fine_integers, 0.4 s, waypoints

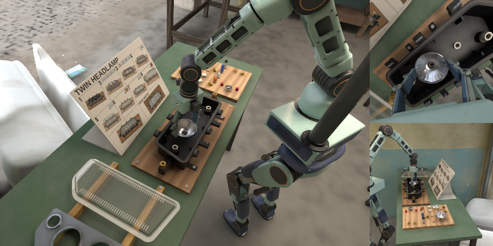R 250 437 71, 1 -1 -100, 17 -98 1, 92. Base. Camera -259 779 765, 56 -37 -74, -49 -87 6
24981,43746,7077,31197,2717,212,9216,0,0,0

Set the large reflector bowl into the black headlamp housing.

24834,43571,6786,31218,2852,82,8797,-22,1,0
